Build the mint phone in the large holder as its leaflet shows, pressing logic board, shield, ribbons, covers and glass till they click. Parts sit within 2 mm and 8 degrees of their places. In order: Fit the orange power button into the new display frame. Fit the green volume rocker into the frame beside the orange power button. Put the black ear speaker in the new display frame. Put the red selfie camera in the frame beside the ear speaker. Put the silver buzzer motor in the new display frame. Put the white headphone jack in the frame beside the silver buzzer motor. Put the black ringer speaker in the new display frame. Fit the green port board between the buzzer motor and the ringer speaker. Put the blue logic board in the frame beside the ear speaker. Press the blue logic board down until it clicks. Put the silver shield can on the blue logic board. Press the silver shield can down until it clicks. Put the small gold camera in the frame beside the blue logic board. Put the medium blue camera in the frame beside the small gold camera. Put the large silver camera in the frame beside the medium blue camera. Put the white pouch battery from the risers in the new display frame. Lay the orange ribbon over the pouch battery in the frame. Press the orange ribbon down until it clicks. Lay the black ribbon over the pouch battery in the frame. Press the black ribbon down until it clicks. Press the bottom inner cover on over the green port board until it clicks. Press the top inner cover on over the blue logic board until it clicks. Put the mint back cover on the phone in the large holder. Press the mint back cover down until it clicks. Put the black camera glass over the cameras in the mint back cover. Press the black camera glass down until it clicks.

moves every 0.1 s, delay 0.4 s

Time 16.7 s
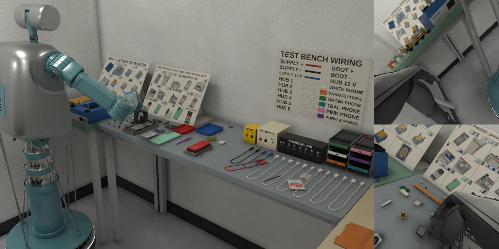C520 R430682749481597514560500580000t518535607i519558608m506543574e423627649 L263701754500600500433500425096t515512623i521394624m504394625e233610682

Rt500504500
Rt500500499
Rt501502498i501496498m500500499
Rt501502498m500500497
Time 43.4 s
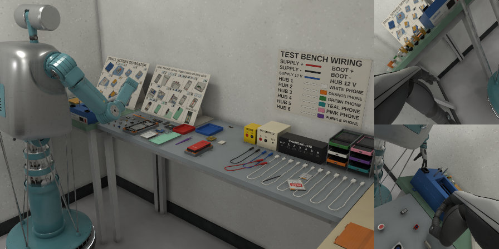C520 R394672758493600504415491552000t518538606i519553607m507545564e402644681 L263701754500600500433500425096t515512623i521394624m504394625e233610682

R551500459500507500500
R552500459500507500500
R552500459499506500500e512490475
R550501460499506500500
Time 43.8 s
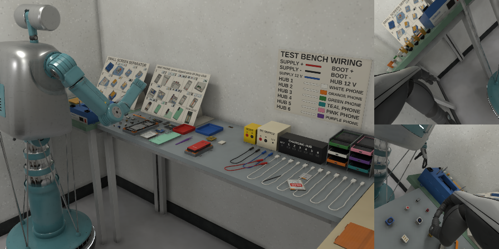C520 R408671746493600505419491557000t518538606i519553607m507545564e407643672 L263701754500600500433500425096t515512623i521394624m504394625e233610682

R542505466499505500500
R532508474500504500500
R518510485
R506511495
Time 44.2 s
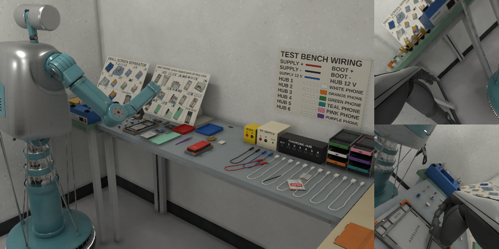C520 R431671729493600506425491565000t518538606i519553607m507545564e413639659 L263701754500600500433500425096t515512623i521394624m504394625e233610682

R501508500
hold
hold
hold
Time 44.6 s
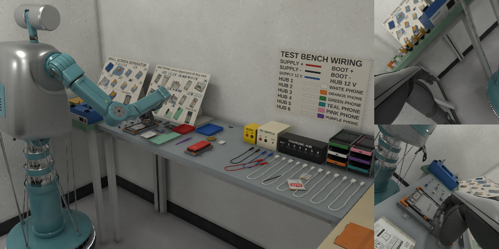C520 R442674719493600506428490569000t518538606i519553607m507544564e416636653 L263701754500600500433500425096t515512623i521394624m504394625e233610682

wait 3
R500500499500501500500
R500501499500502500500
R500503499
R500504500
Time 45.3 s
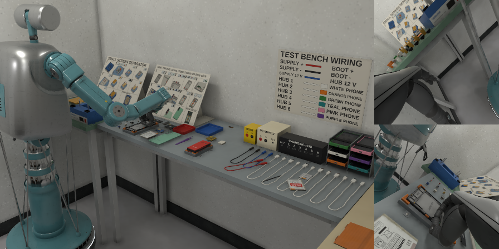C520 R442676720493600506428491569000t518538606i519553607m507544564e416636654 L263701754500600500433500425096t515512623i521394624m504394625e233610682

R501504501
R501503501
R499501499
R498501498
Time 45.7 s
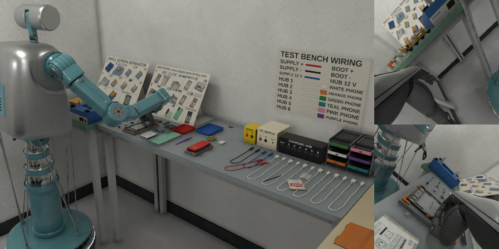C520 R442676719494600506429491570000t518538606i519553607m507544564e416636653 L263701754500600500433500425096t515512623i521394624m504394625e233610682

R499501500
R501501502
R500501500
R499500499
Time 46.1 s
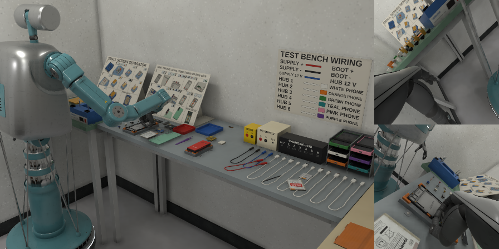C520 R442677720494600506429491570000t518538606i519553607m507544564e416636653 L263701754500600500433500425096t515512623i521394624m504394625e233610682

hold
R501500501
R500500501
R499500500
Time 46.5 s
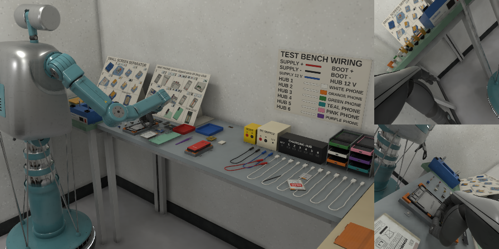C520 R442677719494600506429491570000t518538606i519553607m507544564e415637653 L263701754500600500433500425096t515512623i521394624m504394625e233610682

hold
R500501500
hold
hold
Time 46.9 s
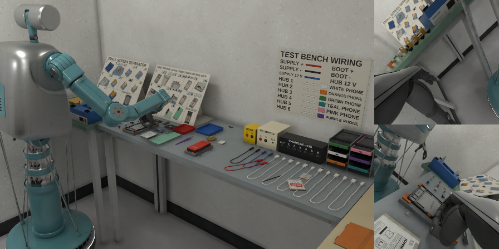C520 R442677720494600506429491570000t518538606i519553607m507544564e415637653 L263701754500600500433500425096t515512623i521394624m504394625e233610682

hold
Rt500503499i500497499
Rt500499500i500499500
Ri500501500
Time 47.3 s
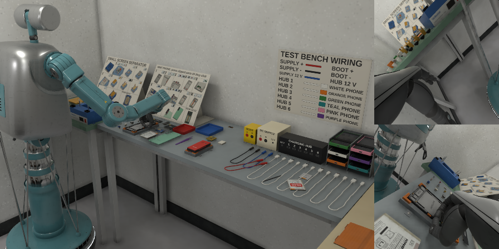C520 R442678720494600506429491570000t518538606i519553607m507544564e415637653 L263701754500600500433500425096t515512623i521394624m504394625e233610682

Rt500498500i500502500
hold
Rt500500501i499503500m500499504
Rm500500506
Rm500499504
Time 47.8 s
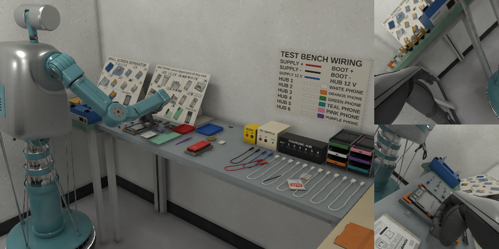C520 R442678720494600506429491570000t518538606i519553608m507544564e415637653 L263701754500600500433500425096t515512623i521394624m504394625e233610682

Ri500501500m500498504
Rm500499504
hold
R500498500
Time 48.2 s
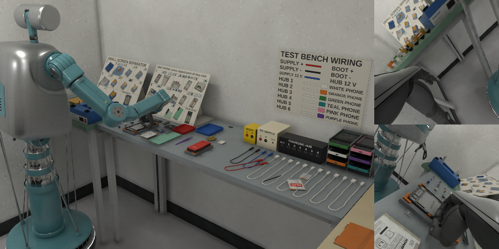C520 R442678720494600506429491570000t518537607i519557608m507544567e415637653 L263701754500600500433500425096t515512623i521394624m504394625e233610682

R500494500m500501502
R500489500
R500485500
R500485500
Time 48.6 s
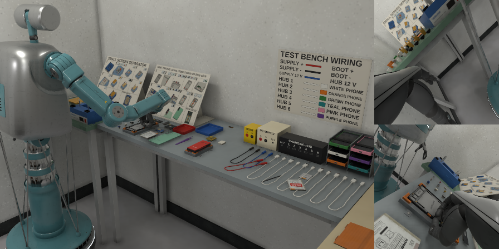C520 R442678720494600506429491570000t518537607i519558608m507542572e415637653 L263701754500600500433500425096t515512623i521394624m504394625e233610682

R500488500
R500493500
hold
Rm500500501
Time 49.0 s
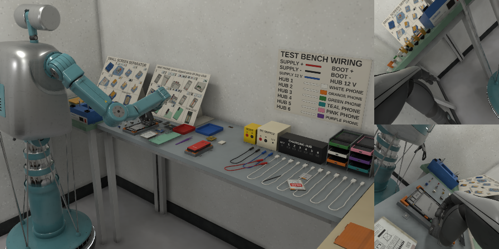C520 R442673720494600506429491570000t518537607i519558608m507543573e416636653 L263701754500600500433500425096t515512623i521394624m504394625e233610682

hold
hold
R493500503t500494500i499505500
R485500507t500492501i499507500
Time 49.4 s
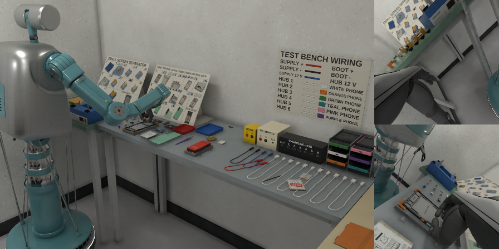C520 R442670720494600506429491570000t518537607i519558608m507543574e417635653 L263701754500600500433500425096t515512623i521394624m504394625e233610682

R473500512499499499500i499506500
R463500516t500497499
R456500520499499499500t500499499
R453500521498499498500
R452500522498499498500
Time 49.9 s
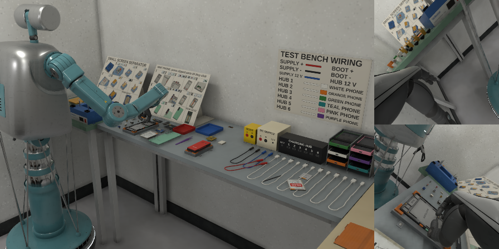C520 R438670721494600506429492570006t518531607i518563608m507543574e416636652 L263701754500600500433500425096t515512623i521394624m504394625e233610682

R452500522499499499500
R452500522499498499500e483513516
R452500522499498499500e482512519
R456502520499499499500e484510517
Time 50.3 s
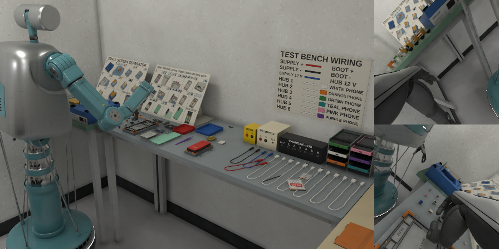C520 R419670730497600503428496569009t518530606i518564608m507543574e410641654 L263701754500600500433500425096t515512623i521394624m504394625e233610682

R464504516499499499500e486508514
R476506511
R487507506
R494505502500500500500
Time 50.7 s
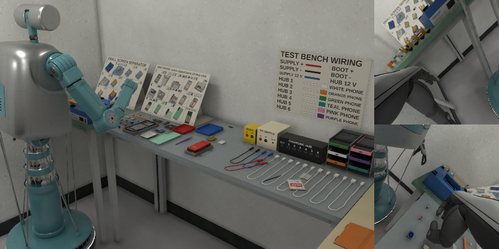C520 R401670738499600501426498567009t518530606i518564608m507543574e403646660 L263701754500600500433500425096t515512623i521394624m504394625e233610682

hold
hold
hold
hold
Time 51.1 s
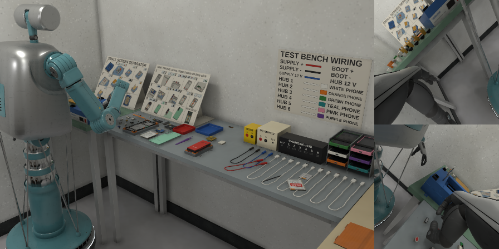C520 R389673743500600500426500567009t518530606i518564608m507543574e399649664 L263701754500600500433500425096t515512623i521394624m504394625e233610682

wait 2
R498508498
R496515495
R496515496
R498511498
R500508500
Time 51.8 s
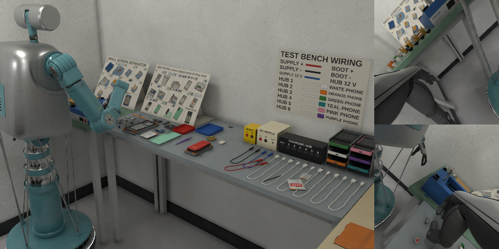C520 R389673743500600500426500567009t518530606i518564608m507543574e399649664 L263701754500600500433500425096t515512623i521394624m504394625e233610682

R500506500
R500503500
hold
hold
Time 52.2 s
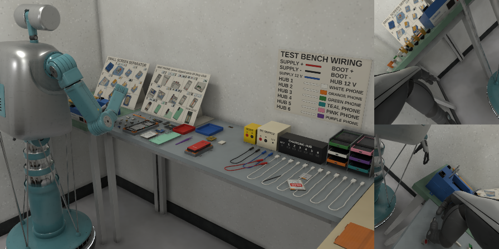C520 R388679742500600500426500567009t518530606i518564608m507543574e397650661 L263701754500600500433500425096t515512623i521394624m504394625e233610682

Rt500505500i501495500
hold
Ri501495500
Ri500495500
Rt500501500i500495500
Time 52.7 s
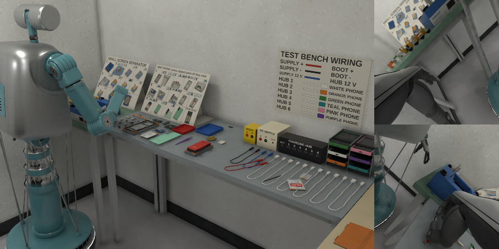C520 R388680742500600500426500567009t518530606i518564608m507543574e396650661 L263701754500600500433500425096t515512623i521394624m504394625e233610682

Rt500498499i500499499
Rt501501498i501498498m500500497
hold
Rt500504499i500497499m500500497
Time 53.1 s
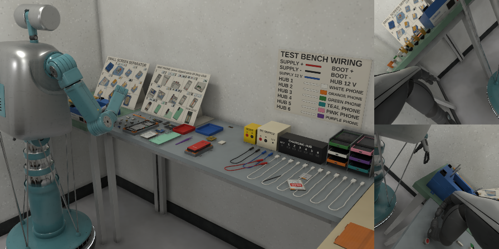C520 R388680742500600500426500567002t517534607i518559608m507543574e396650661 L263701754500600500433500425096t515512623i521394624m504394625e233610682

Rm500500497
Ri500496499m500500497
Rt500504498m500500497
Ri501496498m500500497
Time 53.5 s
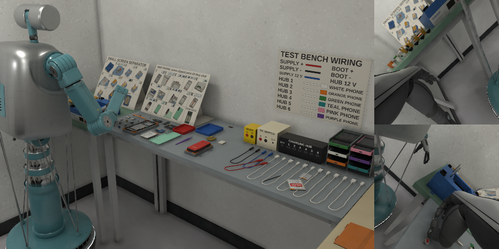C520 R388680742500600500426500567002t518533606i519558608m507543572e396650661 L263701754500600500433500425096t515512623i521394624m504394625e233610682

R500498500
R500495500m500500497
R500491500
R500487500
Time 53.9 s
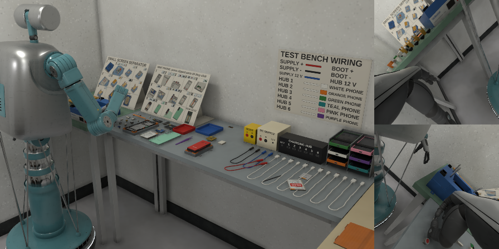C520 R388680742500600500426500567002t518533607i518558608m507544568e396650661 L263701754500600500433500425096t515512623i521394624m504394625e233610682

R500486500
R500489500
R500493500
hold
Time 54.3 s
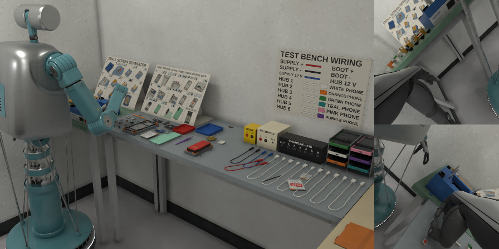C520 R388677742500600500426500567002t518533607i519558608m507544565e397650661 L263701754500600500433500425096t515512623i521394624m504394625e233610682

R500499500
hold
hold
R507496500
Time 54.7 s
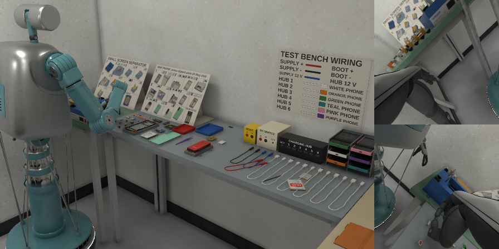C520 R388673742500600500426500567002t518533607i519558608m507544565e398649663 L263701754500600500433500425096t515512623i521394624m504394625e233610682

R515493499
R527494498
R539497496
R551499495499500500500e519488502
R559499494e521485504
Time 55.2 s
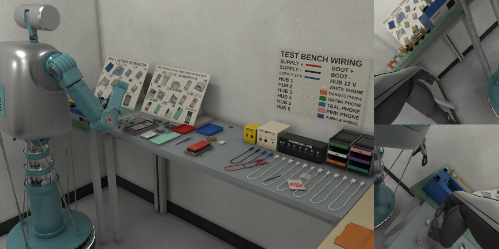C520 R390672742500600500426500567002t518533607i519558608m507544565e399649663 L263701754500600500433500425096t515512623i521394624m504394625e233610682

R561499494e522483506
R562500494
R561501494
R560501494499501499500
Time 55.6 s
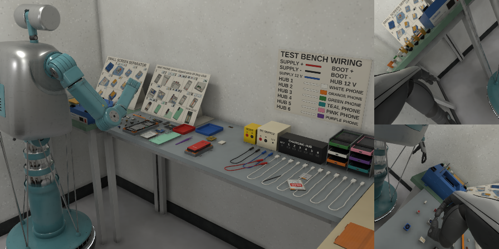C520 R408671740499600500426500567002t518533607i519558608m507544565e406645663 L263701754500600500433500425096t515512623i521394624m504394625e233610682

R551504495
R540507496
R523510498
R509511500
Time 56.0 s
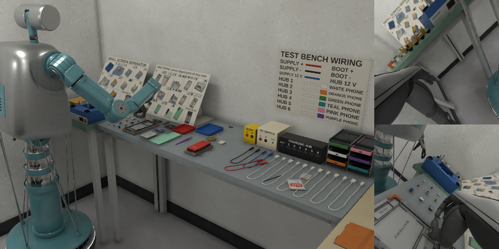C520 R434671737499600499426500567002t518533607i519558608m507544565e415637666 L263701754500600500433500425096t515512623i521394624m504394625e233610682

R501508500
hold
hold
hold
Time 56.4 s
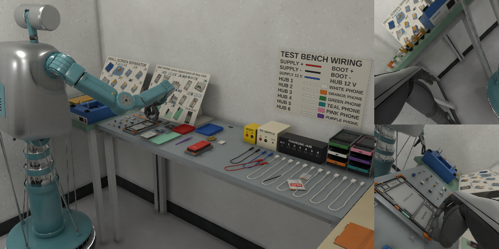C520 R448674736499600499426500567002t518533607i519558608m507544565e421629672 L263701754500600500433500425096t515512623i521394624m504394625e233610682

hold
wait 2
R500501501499500501500
R500503501498500502500
R500504501
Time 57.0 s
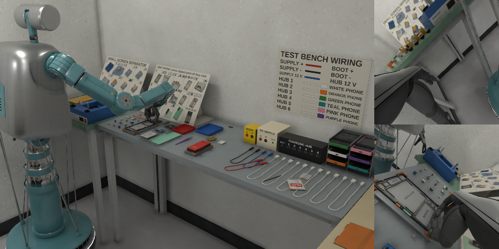C520 R448675736500600499426501567002t518533607i519558608m507544565e421629672 L263701754500600500433500425096t515512623i521394624m504394625e233610682

R500505500
R500504501
hold
R499501500
hold
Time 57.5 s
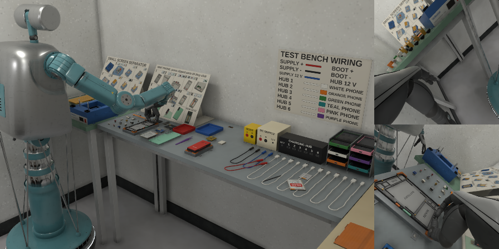C520 R448676736498600497426501567002t518533607i519558608m507544565e421629674 L263701754500600500433500425096t515512623i521394624m504394625e233610682

R500500498
R501501498
R502501499
hold
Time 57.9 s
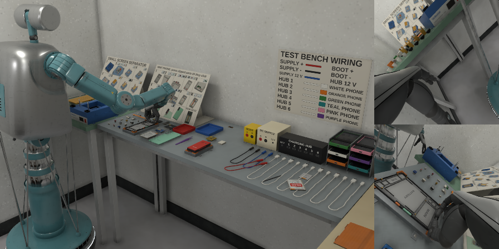C520 R448678736498600497426501567002t518533607i519558608m507544565e421629674 L263701754500600500433500425096t515512623i521394624m504394625e233610682

R500500501
R499500502
hold
R499501500
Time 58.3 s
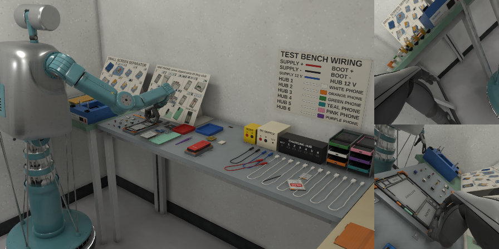C520 R448678736498600497426501567002t518533607i519558608m507544565e421629674 L263701754500600500433500425096t515512623i521394624m504394625e233610682

hold
R500500500
hold
hold
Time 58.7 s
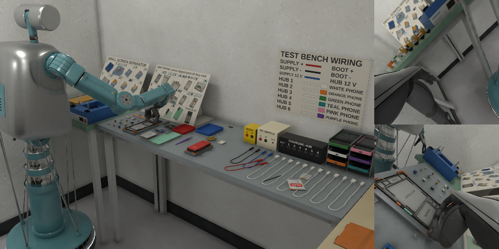C520 R448678736498600497426501567002t518533607i519558608m507544565e421629674 L263701754500600500433500425096t515512623i521394624m504394625e233610682

Rt500502499i500498499m500501500
Rt500501500i500499500m500501500
Rt500499500i500501500m500499500
Rt500498500i500502500m500499500
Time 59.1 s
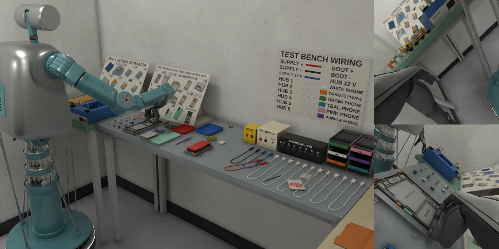C520 R448678736498600497426501567002t518533607i519558608m507544565e421629674 L263701754500600500433500425096t515512623i521394624m504394625e233610682

hold
hold
Rt500499500
hold
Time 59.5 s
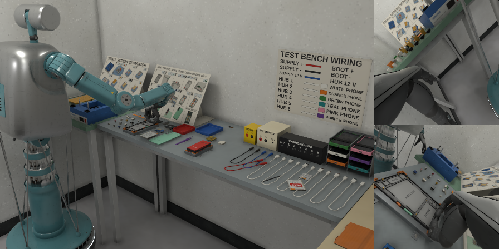C520 R448678736498600497426501567003t518533607i519558608m507544565e421629674 L263701754500600500433500425096t515512623i521394624m504394625e233610682

Rt500499500
hold
hold
R499501501
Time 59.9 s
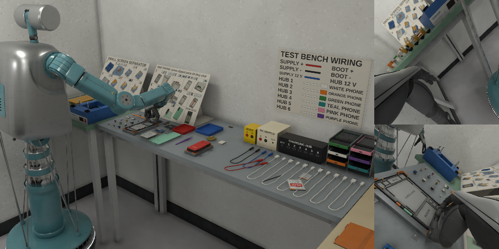C520 R448678736498600497426501567005t518531607i518560608m507543565e421629674 L263701754500600500433500425096t515512623i521394624m504394625e233610682

hold
R499500501
hold
R500500500
R501499499
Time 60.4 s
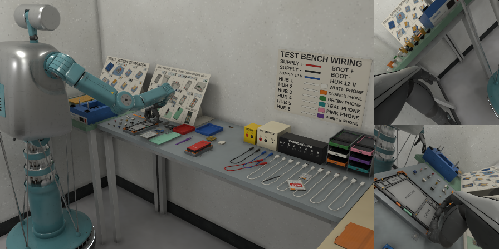C520 R448678736498600497426501567006t518531606i518560608m507543565e421629674 L263701754500600500433500425096t515512623i521394624m504394625e233610682

R501496499
R501492499t500501500i500502500m500500502
R501487499t500502500m500500505
R500484500m500500506
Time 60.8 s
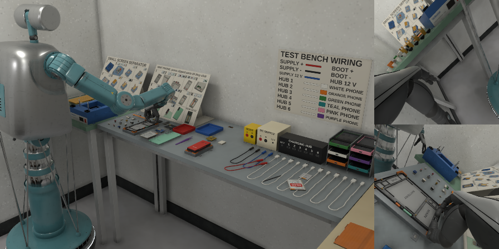C520 R448678736498600497426501567006t518530607i518560608m507543565e421629674 L263701754500600500433500425096t515512623i521394624m504394625e233610682

R500487500m499500506
R500491500m499500504
Rm500501503
hold
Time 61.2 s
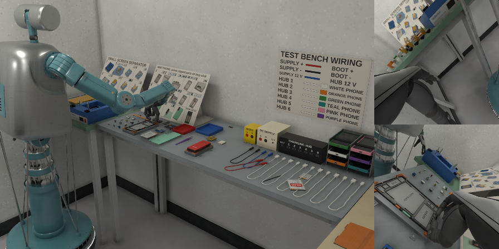C520 R448674736498600497426501567006t518532607i518561608m507543568e421629673 L263701754500600500433500425096t515512623i521394624m504394625e233610682

hold
R495500502500505500500
R487500503500511500500
R478500505500519500500
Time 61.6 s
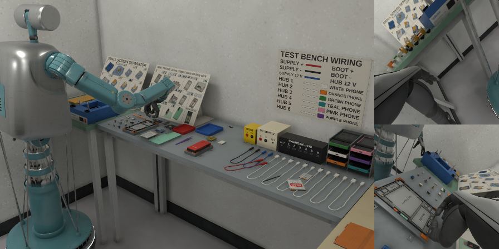C520 R448670736498600497426501567005t518532607i518562608m506543573e422628673 L263701754500600500433500425096t515512623i521394624m504394625e233610682

R471500507500525499500
R465501509501530499500
R462501509501533500500
R460500510501535500500e465527484
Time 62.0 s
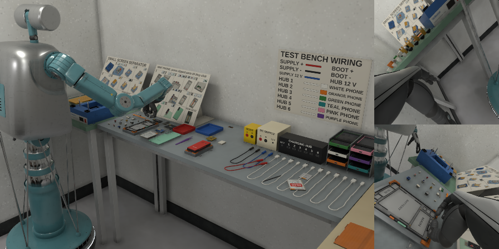C520 R445670737498600497434501575005t518532607i518562608m507544574e420630671 L263701754500600500433500425096t515512623i521394624m504394625e233610682

R460499510501535500500e462526491
R460499510501534499500e460524498
R460500510501534499500
R460500511500535499500
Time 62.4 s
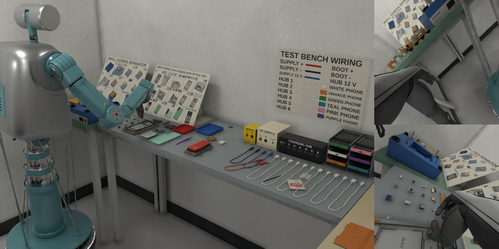C520 R430671740499600498473502596005t518532607i518562608m507544574e410642660 L263701754500600500433500425096t515512623i521394624m504394625e233610682

R462500510500534500500e460514514
R466501509500531499500e473508512
R471503507500526499500e485504510
R480505505500518499500e493502507
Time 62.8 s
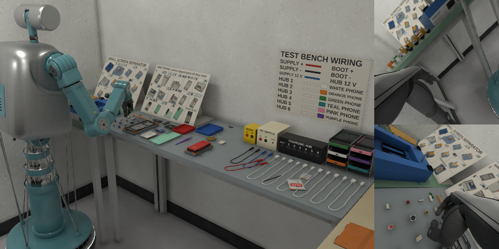C520 R415670744499600500517501598005t518532607i518562608m507544574e393652659 L263701754500600500433500425096t515512623i521394624m504394625e233610682

R489506503500510500500e498500503
R496505501500504500500e500500501
R499502500e501500500
hold
